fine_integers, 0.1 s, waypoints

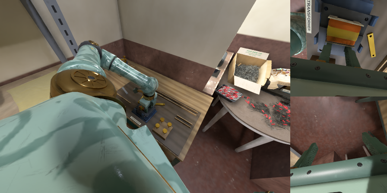R 370 -187 976, 0 -1 -100, 0 100 -1, 110. L 295 386 897, 0 0 -100, 94 35 1, 31. Base. Head 60 48. Camera 85 68 1437, 34 58 -74, 86 -51 0
37044,-18700,97637,-17,31389,-87,11000,29546,38577,89712,17971,25756,88,3141,0,0,0,10394,8346

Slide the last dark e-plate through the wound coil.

37055,-18732,97688,0,31418,-1,11000,29566,38433,89709,17849,25893,131,4141,-4,22,-7,10376,8350
